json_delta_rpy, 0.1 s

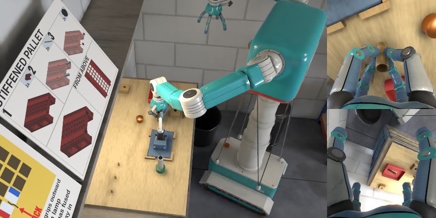R 391 -47 360, 0 0 -100, 0 100 0, 126, tips 0 -73 123, 72 0 123, 0 72 123, -72 0 123. L 454 400 61, 1 1 -100, 68 73 1, 13, tips 0 14 122, 13 0 123, 0 -13 123, -13 0 122. Base. Camera -129 1389 1388, 33 -58 -74, -87 -49 0

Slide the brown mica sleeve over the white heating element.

{"left": {"position": {"x": -1.3, "y": 2.4, "z": 9.4}, "grip": 0.00}}
